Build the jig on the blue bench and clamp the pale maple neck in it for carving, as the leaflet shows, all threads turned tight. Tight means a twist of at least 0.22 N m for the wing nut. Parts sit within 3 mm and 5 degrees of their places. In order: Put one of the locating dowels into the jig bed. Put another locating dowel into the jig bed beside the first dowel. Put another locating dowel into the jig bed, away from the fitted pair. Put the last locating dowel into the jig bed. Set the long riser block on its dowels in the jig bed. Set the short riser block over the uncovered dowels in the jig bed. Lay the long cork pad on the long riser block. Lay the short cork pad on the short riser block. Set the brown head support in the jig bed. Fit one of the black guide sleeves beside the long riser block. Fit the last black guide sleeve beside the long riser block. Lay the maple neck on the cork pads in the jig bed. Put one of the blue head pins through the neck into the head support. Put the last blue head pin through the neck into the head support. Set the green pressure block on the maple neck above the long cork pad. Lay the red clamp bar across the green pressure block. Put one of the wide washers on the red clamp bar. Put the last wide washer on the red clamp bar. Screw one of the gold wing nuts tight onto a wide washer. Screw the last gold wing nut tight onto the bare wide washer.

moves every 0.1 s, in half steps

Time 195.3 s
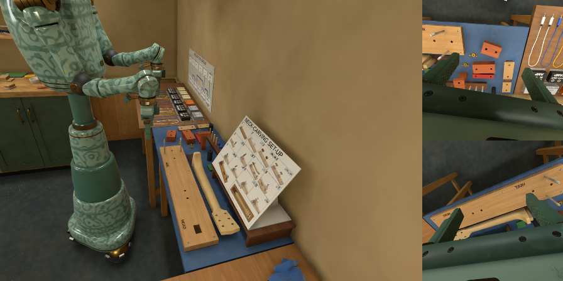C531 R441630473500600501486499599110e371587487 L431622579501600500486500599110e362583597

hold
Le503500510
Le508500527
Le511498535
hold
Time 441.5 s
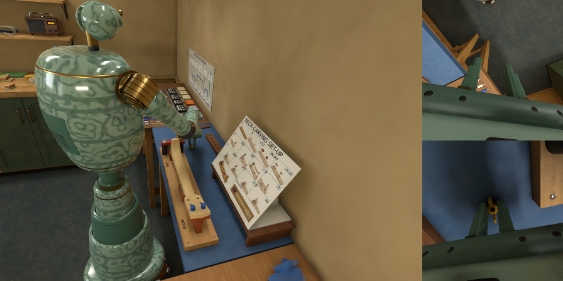C531 R483702557500600500404500473017e479632487 L370651581500600500409500541037e300581582

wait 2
R500498500
R500486500
R500468500
R500444498
R500426498
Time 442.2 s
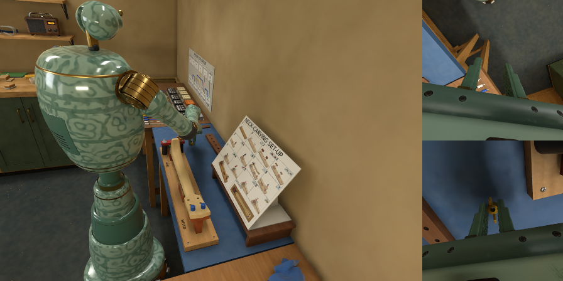C531 R483694557500600500404500473017e481632485 L370651581500600500409500541037e300581582

R491414491500496500500
R477410481500490500500
R458412464500482502500
R440414450498474502500
R426428438498466500500
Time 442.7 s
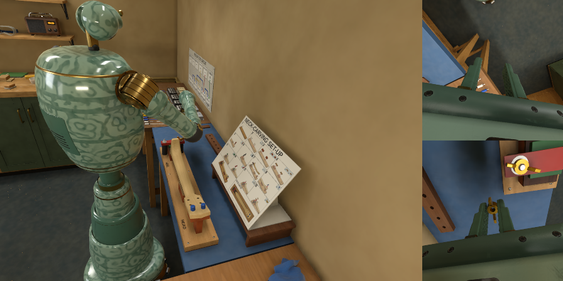C531 R473671549500600502409501459017e487631479 L370651581500600500409500541037e300581582

R419446433498464500500
R415472430496462501500
R417490431496464501500
R422498435498466500500
R429502440498468502500e509498491
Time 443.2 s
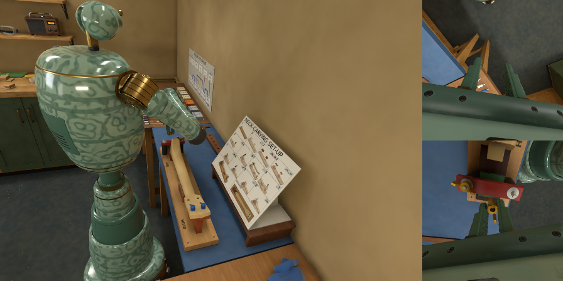C531 R452666532501600501427501432017e492630474 L370651581500600500409500541037e300581582

R449510455498476502500e503500493
R468514472498486500500
R484512486498494500500
R493504495
hold
hold
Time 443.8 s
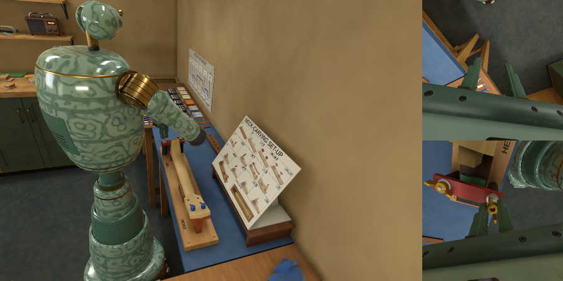C531 R446668527500600500433500425017e492631473 L370651581500600500409500541037e300581582

hold
R500502500
R502506500
R502508498
R502508498
R502506498
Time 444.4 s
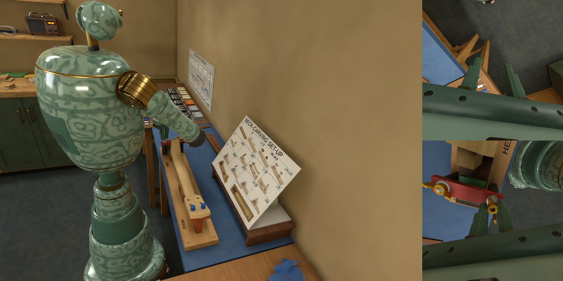C531 R446670526500600500433500425017e491632472 L370651581500600500409500541037e300581582

R500506500
R500508500
R500508500
R500508500
R500508498
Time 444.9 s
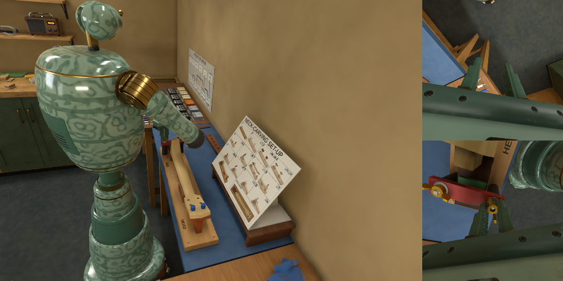C531 R446672526500600500433500426017e490633471 L370651581500600500409500541037e300581582

R500508498
R500508500
hold
R500500500
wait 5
R500500500500506500500
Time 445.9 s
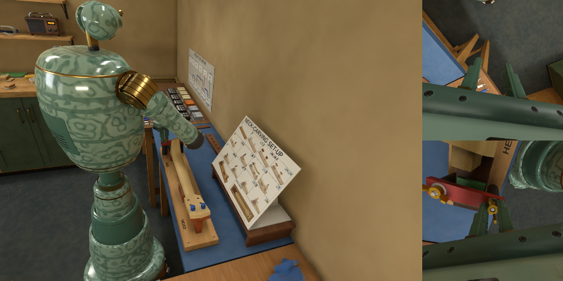C531 R446673526500600500433500426017e489634470 L370651581500600500409500541037e300581582

R500500500500544500500
R500500498502588500500e506496499
R500500500502610500500
R500500500500612500500e506494501
R500500500502612500500
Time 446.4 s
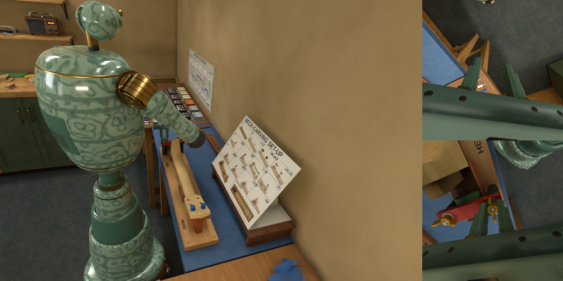C531 R446673526500600500401500488017e491632471 L370651581500600500409500541037e300581582

R502500500502612500500e504496499
R502500500502612500500
R502500500502606500500
R502500500502568500500
R502500500500526500513
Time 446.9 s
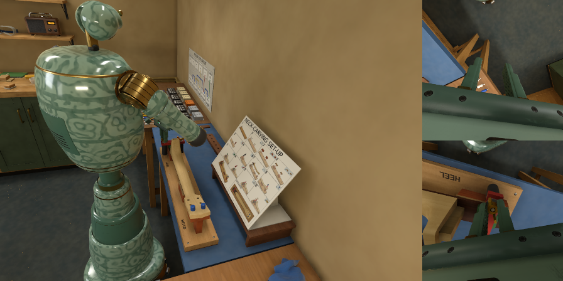C531 R446673526500600501429500570017e492631471 L370651581500600500409500541037e300581582

hold
R502498500500500500500
Re495506497
hold
hold
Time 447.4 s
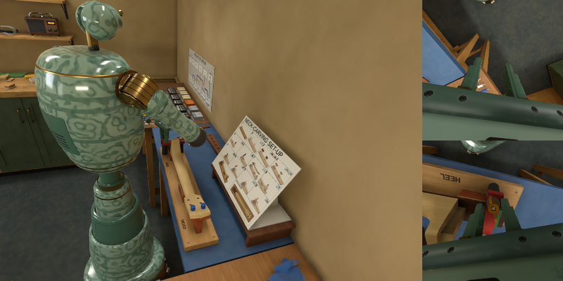C531 R446673526500600500430500572030e492631471 L370651581500600500409500541037e300581582

hold
R500490498
R500478498
R500472500
R499474504500500500470
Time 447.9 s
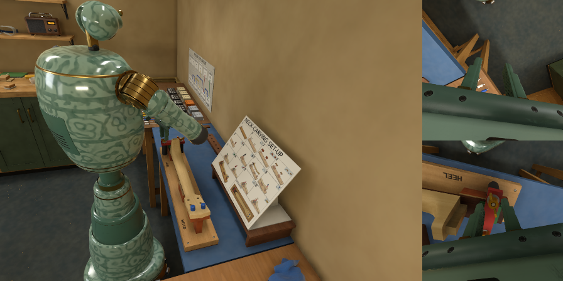C531 R446669526500600500430500572029e493629473 L370651581500600500409500541037e300581582

R483482519
R468492531
R475498524
R489500510
hold
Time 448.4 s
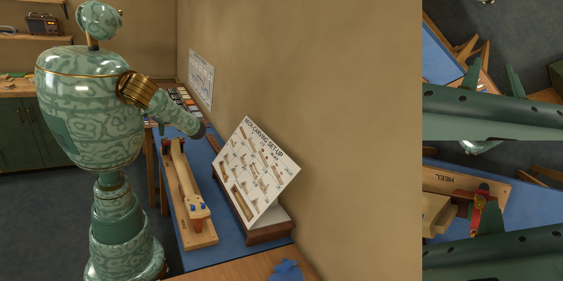C531 R442668531500600500430500572000e491627480 L370651581500600500409500541037e300581582

hold
R500506498
R500512500
R500514500e491514491
R504512499500498500500e491514491
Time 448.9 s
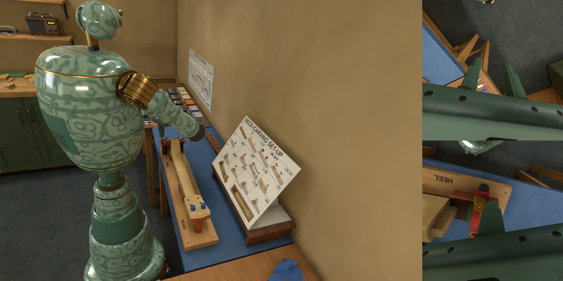C531 R442670531500600500430500571000e490629478 L370651581500600500409500541037e300581582

R518506510500486500500e497508492
R533502515498470500500
R541500506498462500500
R545500489500462500500
R538498470502462500500
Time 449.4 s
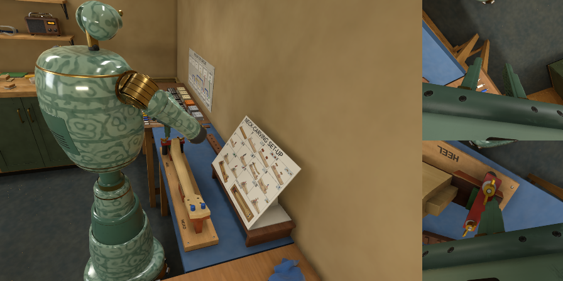C531 R451671532500600500413500549000e492629475 L370651581500600500409500541037e300581582

R528498457500462500500e520504455
R507500450500462500500e512506458
R489502451500462498500e506506469
R472500460500462498500e498506486
R459500472498462500500e490508501
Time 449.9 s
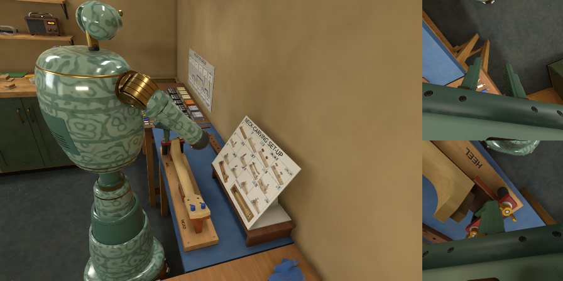C531 R450671520500600501401500516000e495631465 L370651581500600500409500541037e300581582

R452500491498462500500e481510521
R451500507498462500500e475510534
R457498524500462500500e472508541
R469498539500462500500e472506541
R489500546500462500500e475504534
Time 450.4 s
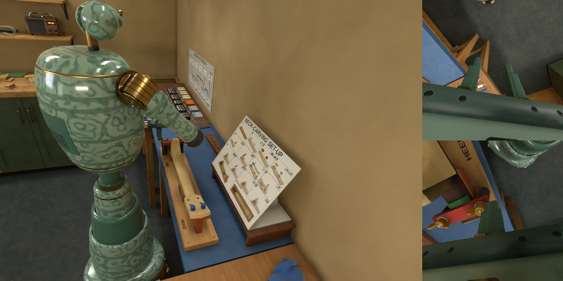C531 R440671525500600500402500481000e489633473 L370651581500600500409500541037e300581582

R505500548500462502500e479502525
R524498543500462502500e490502512
R539498531500464500500e500502500
R546498513502464500500
R550500497502462500500
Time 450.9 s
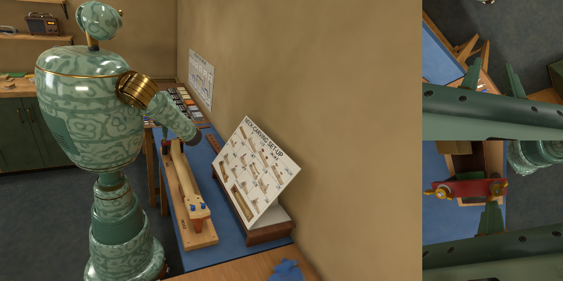C531 R447670533499600500414499450000e487633476 L370651581500600500409500541037e300581582

R543500478500460498500
R533500463500462498500
R518500455500462500500e514504456
R499500452500462500500e506508461
R479500455500462500500e500508474
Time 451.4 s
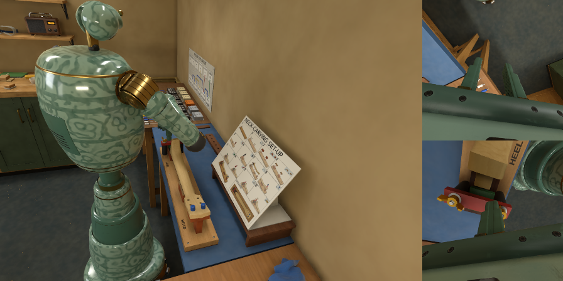C531 R452670523500600500436500423000e491634465 L370651581500600500409500541037e300581582

R464500463500462500500
R455500480498462500500e496500513
R451500499498462500500e495494535
R456500519500462500500
R462498532500462500500
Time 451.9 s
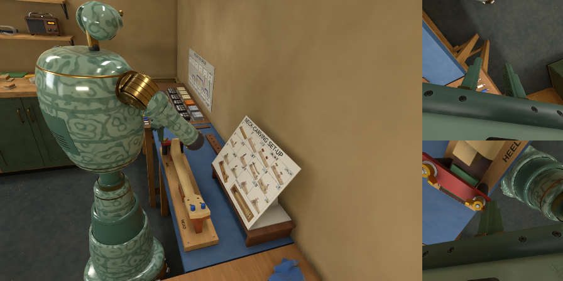C531 R442671522500600500467500406000e489634469 L371651581500600500409500541037e300581582

R476498542500462500500e482494545
R495498547500462500500e492486540
R515500544500462500500
R532498538500464500500
R544498522500464500500
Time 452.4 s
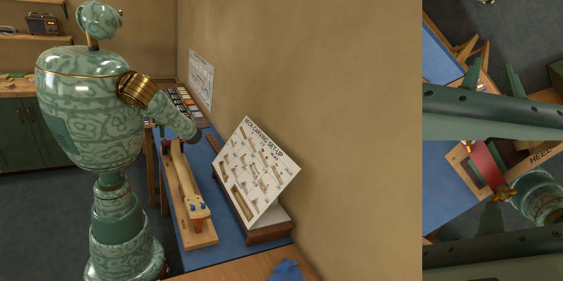C531 R444671533500600499501499400000e487632477 L370651581500600500409500541037e300581582

R550498507502462500500
R549500487502462500500
R540500470500462500500
R524500458500462500500e516506455
R509500452500462498500e510508456
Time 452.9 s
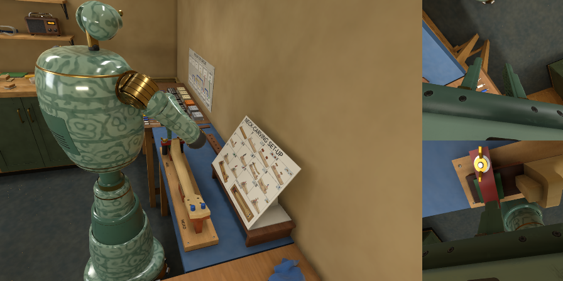C531 R453671527500600500535500406000e492632469 L370651581500600500409500541037e300581582

R491500451500462498500
R474500457500462500500
R460500474498462500500
R452500489498462500500
R451500509500462500500
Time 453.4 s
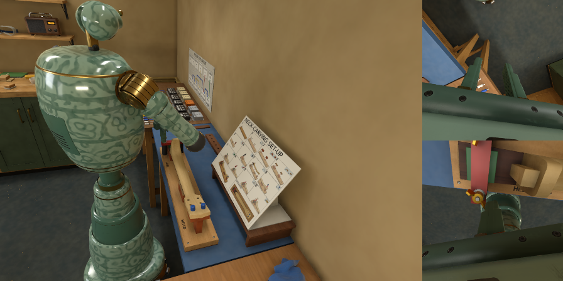C531 R445671520500600500565500424000e491634466 L370651581500600500409500541037e300581582

R455500523500462500500e485496547
R469498537498462500500
R487498546498462502500
R507498547500462502500
R522498543502462500500
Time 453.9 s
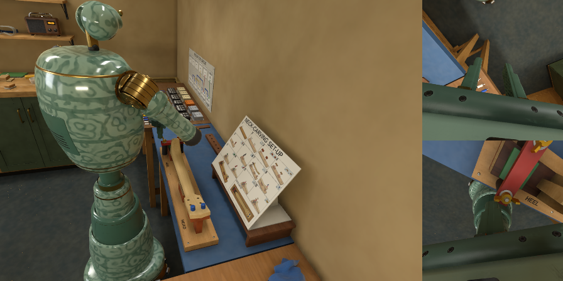C531 R441671530500600499587500451000e486633476 L370651581500600500409500541037e300581582

R537498531502462500500
R547500515500462500500e504504485
R550500495500464500500
R547500479502462500500
R535500463502462498500
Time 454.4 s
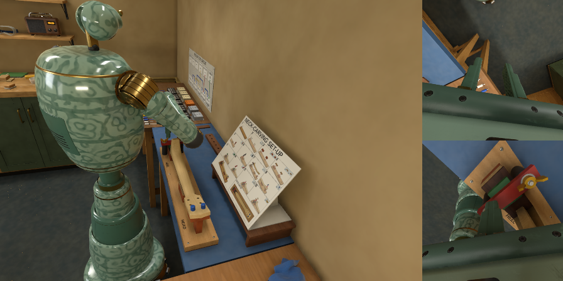C531 R452671531500600501599500483000e488634472 L370651581500600500409500541037e300581582

R520500455500462498500
R495500454498462500500
R482498458498464500500
R482484474500478500500
R491472491500492500534e525472517
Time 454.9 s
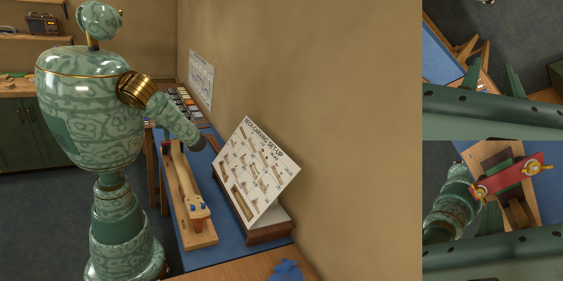C531 R451668521500600501599500511000e492633465 L370651581500600500409500541037e300581582

R489476510e518472530
R485490520
R481496523
R481496521500498500500
R488496514500486500500
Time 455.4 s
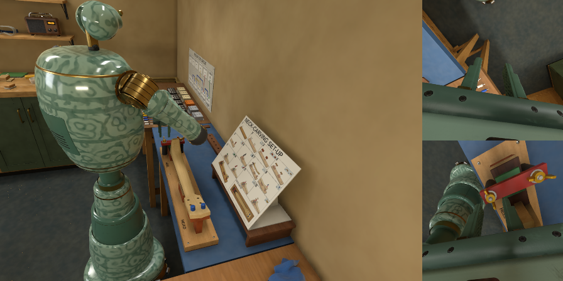C531 R447666526500600500599500513034e493630472 L370651581500600500409500541037e300581582

R495498505500476500500
R500500500500482500500
R500500498
hold
hold
R500506500
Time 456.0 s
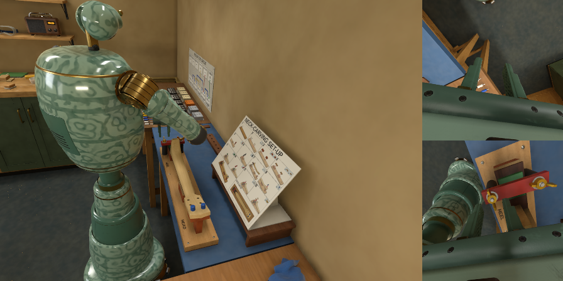C531 R446666526500600500597500523034e492630473 L370651581500600500409500541037e300581582

R498514500
R498526500e480526485
R498534500
R500530500
R500520500
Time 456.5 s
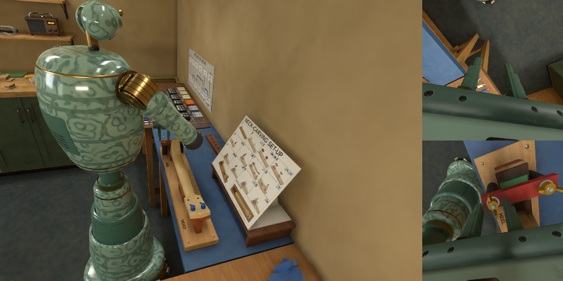C531 R446673527500600500597500523034e488635470 L370651581500600500409500541037e300581582

R500512500
hold
hold
hold
R500500498500500500466
hold
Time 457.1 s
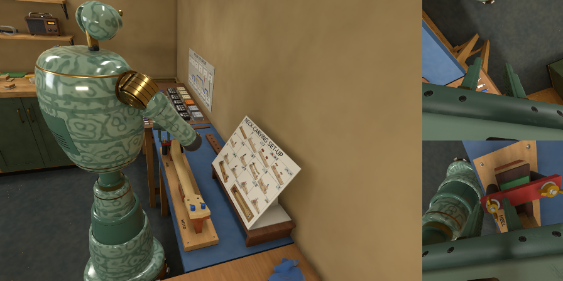C531 R446674527500600500597500523027e487636469 L370651581500600500409500541037e300581582

hold
hold
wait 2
R500500500500524500500
R500500500500568500500e502498502
R500500500500600500500
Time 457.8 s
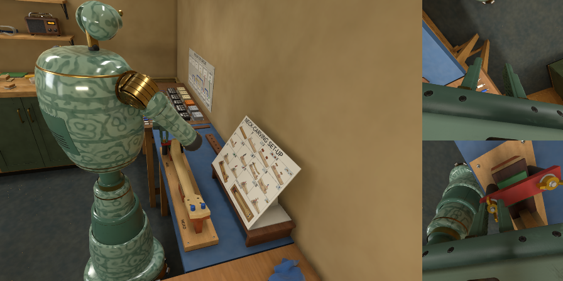C531 R446674527500600500600500501017e487636469 L370651581500600500409500541037e300581582

R500500500502610500500e504496501
R500500500502614500500
R500500500502614500500e504496501
R500500500500604500500
R500500500500590500500
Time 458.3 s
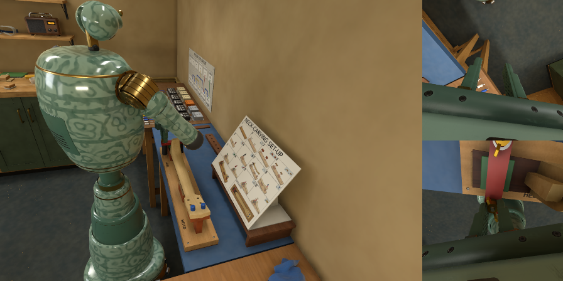C531 R446674527500600500555500417017e489634470 L370651581500600500409500541037e300581582

R500500500500582500500e502498502
R500498500502578500500
R500498500502576500500
R500498500500576500500
R500498500500576500500e502498502
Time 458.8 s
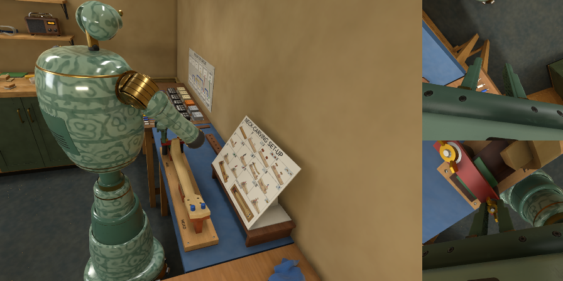C531 R446674527500600500487500401017e490633471 L370651581500600500409500541037e300581582

R500498500500578500500
R500498500502578500500
R500498500502576500500
R500498500500576500500e500498500
R500498500500576500500
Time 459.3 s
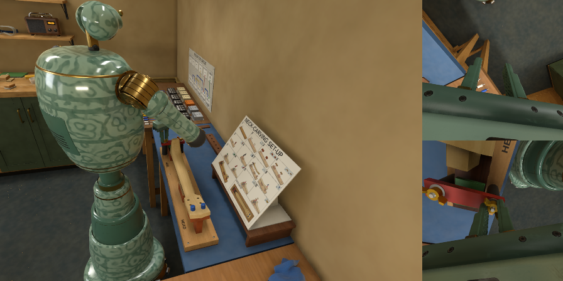C531 R446674527500600500426500433016e491632471 L370651581500600500409500541037e300581582

R498498500502576500500
R500498500502578500500
R500498498500578502500e502500500
R500498498500580502500
R500498498500568500500
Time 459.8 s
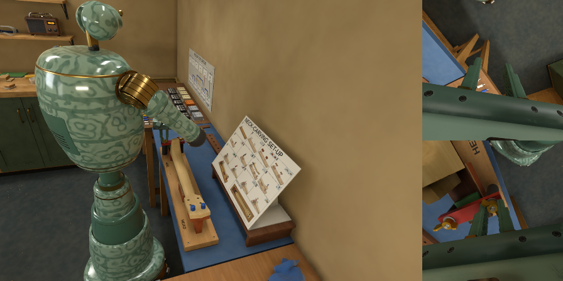C531 R446674527500600500400500494017e492631472 L370651581500600500409500541037e300581582

R500500498500480500500e498502500
hold
hold
hold
hold
R500500500500500500518
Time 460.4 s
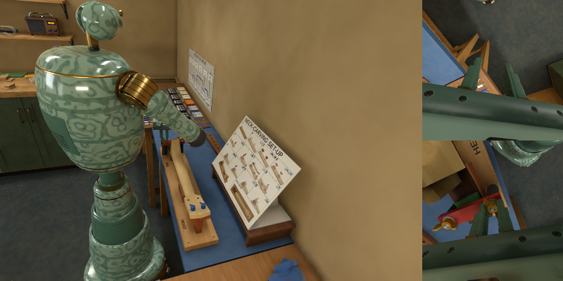C531 R446674527500600500401500486016e491632471 L370651581500600500409500541037e300581582

hold
hold
hold
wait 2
R500494500
R500482500
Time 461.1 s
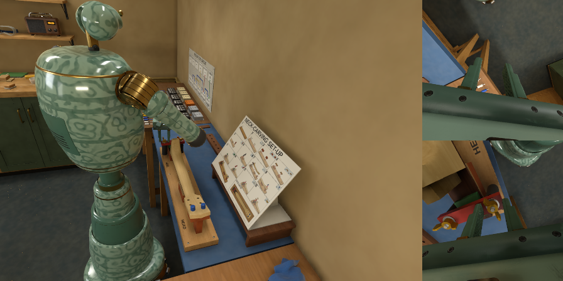C531 R446674527500600500401500486034e492631472 L370651581500600500409500541037e300581582

R500466498
R504442497
R511426492
R525422480e546440507
R536430472500500500516e547446489
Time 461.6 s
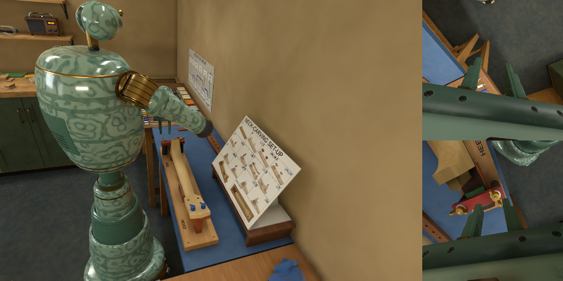C531 R449659525500600500401500485034e500620476 L370651581500600500409500541037e300581582

R535452475
R525476480
R513490490
hold
hold
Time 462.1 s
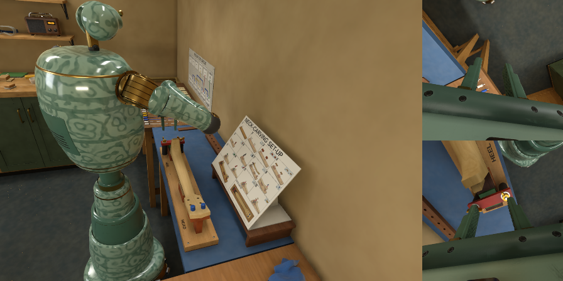C531 R454653521500600500401500486050e505615472 L370651581500600500409500541037e300581582

hold
hold
hold
hold
hold
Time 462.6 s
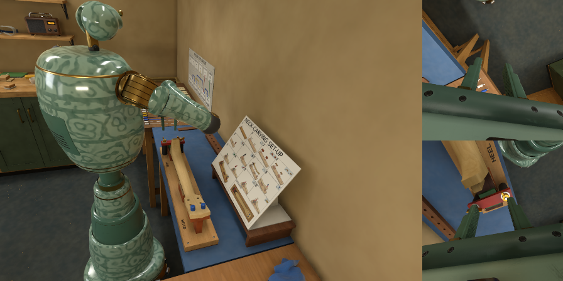C531 R454653521500600500401500486050e505615472 L370651581500600500409500541037e300581582

hold
hold
hold
hold
hold
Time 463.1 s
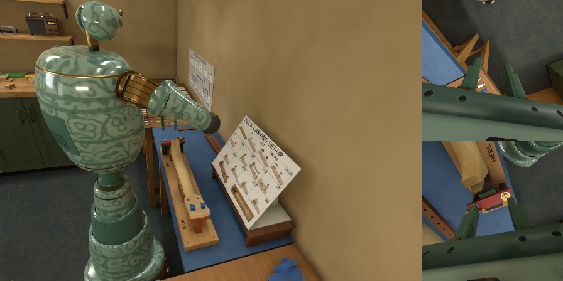C531 R454653521500600500401500486050e505615472 L370651581500600500409500541037e300581582

done
